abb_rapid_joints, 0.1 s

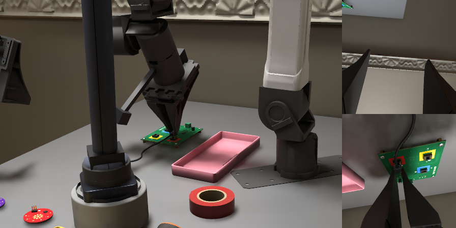R joints 49 -3 128 56 119 94, 251 -148 31, 35 -33 -88, 71 71 2, 9. L joints 29 -48 159 2 74 -14, 285 130 117, 63 -68 -38, 76 64 11, 75. Camera -639 54 340, 93 -21 -29, -24 -97 -5
T_ROB_R: MoveAbsJ [48.8,-2.9,128.3,55.6,118.9,94.3], vmax, fine, tool0;
T_ROB_R: g_MoveTo 8.8;
T_ROB_L: MoveAbsJ [29.4,-47.7,158.5,2.5,73.7,-13.7], vmax, fine, tool0;
T_ROB_L: g_MoveTo 75.0;

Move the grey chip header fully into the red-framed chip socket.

T_ROB_R: MoveAbsJ [48.8,-2.7,128.6,55.2,118.9,94.4], vmax, fine, tool0;
T_ROB_R: g_MoveTo 0.0;
